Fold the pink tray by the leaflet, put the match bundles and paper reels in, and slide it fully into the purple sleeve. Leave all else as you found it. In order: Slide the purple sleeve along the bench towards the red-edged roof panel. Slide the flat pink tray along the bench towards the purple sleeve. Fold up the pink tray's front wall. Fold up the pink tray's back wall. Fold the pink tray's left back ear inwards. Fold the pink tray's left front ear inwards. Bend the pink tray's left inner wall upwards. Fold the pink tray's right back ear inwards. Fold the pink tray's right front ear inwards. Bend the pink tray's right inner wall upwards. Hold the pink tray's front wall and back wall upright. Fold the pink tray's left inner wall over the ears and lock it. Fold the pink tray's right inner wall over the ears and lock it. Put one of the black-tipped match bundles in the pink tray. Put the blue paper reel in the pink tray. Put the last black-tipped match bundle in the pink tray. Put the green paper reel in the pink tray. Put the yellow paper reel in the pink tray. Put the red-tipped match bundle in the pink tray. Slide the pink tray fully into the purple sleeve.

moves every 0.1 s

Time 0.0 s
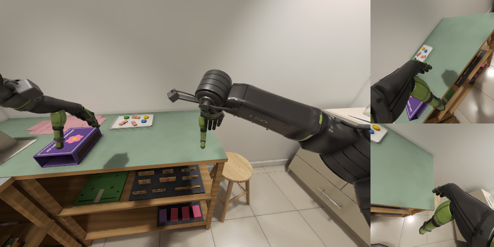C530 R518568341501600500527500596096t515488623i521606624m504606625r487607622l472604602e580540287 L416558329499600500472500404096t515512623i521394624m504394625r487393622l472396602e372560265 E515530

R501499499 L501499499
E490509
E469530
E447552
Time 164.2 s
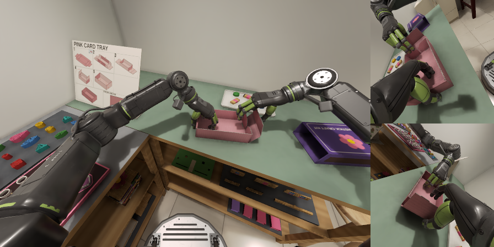C545 R563585339473596504405473514067t515504624i524587625m506586625r490540566l478539560e623563269 L519597339501600498401501514054t515489625i524416626m506423625r490460566l479461560e433568310 E500545

R483491502 Li500503500m501489502
R484494501t501504500 Lt500498499m500488502
R488497501 Lm500488502
R494498500t501505501 Li500503499m500489502
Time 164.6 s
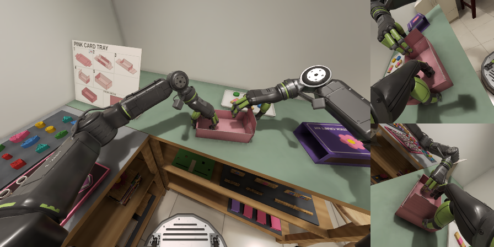C545 R557583339472596504405472514066t515505624i524587625m506586625r490540566l478539560e622564271 L519597339501600498401501514055t515488624i524417626m506420625r490460566l479461560e433568310 E500545

Lm500490502
Lt500499500i500503500m500489503
Li500499501
Rt501504500 Lm500489503
R499497500 Lt501500500i500498500
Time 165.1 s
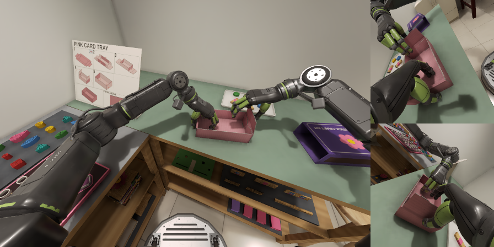C545 R557583339472596504405472514065t515506625i524587625m506586625r490540566l478539560e622564272 L519597340501600498401501514053t515488624i524420626m506419625r490460566l479461560e433568310 E500545

R499488500500500498500t501504500 Lt500501500i500497500m500488503
R500477499500500496500t500504500e498487506
R503474499499500494500
R507478498498500492500 Lm500487502
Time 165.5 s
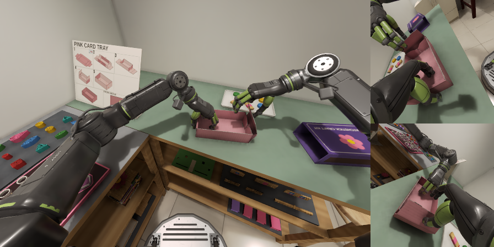C545 R558575339478597503404477514062t515509625i524587625m506586625r490540566l478539560e621559274 L519598340501600498401501514055t515488624i524417626m506419625r490460566l479461560e433568310 E500545

R512483498498500491500t500498500 Li500501500
R515486498499500492500
R510492498500500495500t500497500
R503497499500500498500 Lm500487502
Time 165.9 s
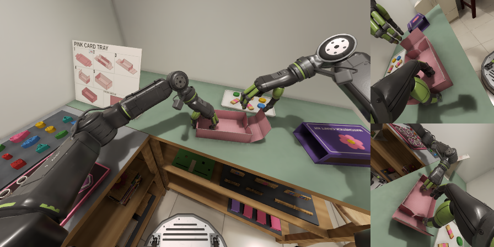C545 R564570339488599502402488514064t515508625i524587625m506586625r490540566l478539560e620555276 L519598340501600498401501514055t515489624i524418626m506419625r490460566l479461560e433568310 E500545

hold
hold
R514499493499506498500t500501500i500499500m500499500 Lm501486503
R530499487499512496500t500508500i500495500m500496500r500500498l501500498
